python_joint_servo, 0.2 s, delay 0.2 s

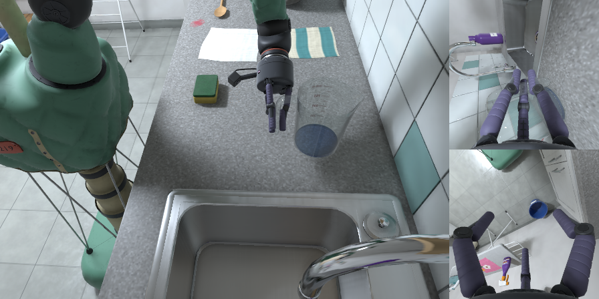R joints -30 34 2 95 -20 61 41, 493 40 280, 0 0 -100, 0 100 0, 102. L joints 103 22 22 101 74 73 -45, 149 613 111, 91 1 -42, -36 -51 -78, 15. Torso joints 351. Camera 634 577 618, -63 -11 -77, -8 99 -8
right.servo_j([-0.522, 0.601, 0.029, 1.651, -0.346, 1.068, 0.722])
right.gripper.move(0.102)
left.servo_j([1.796, 0.393, 0.383, 1.756, 1.292, 1.272, -0.782])
left.gripper.move(0.015)
torso.move(0.351)

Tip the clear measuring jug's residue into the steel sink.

right.servo_j([-0.522, 0.601, 0.028, 1.651, -0.345, 1.069, 0.721])
left.servo_j([1.605, 0.272, 0.433, 2.027, 1.507, 1.150, -0.953])
left.gripper.move(0.000)
